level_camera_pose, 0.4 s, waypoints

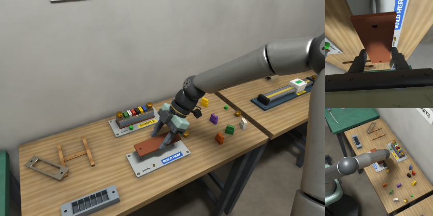R 4 554 497, -50 82 -27, 48 1 -88, 53. Camera 632, 2 64 77, 100 -3 0
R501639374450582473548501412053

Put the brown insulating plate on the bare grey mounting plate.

R501641374449582473547500412043
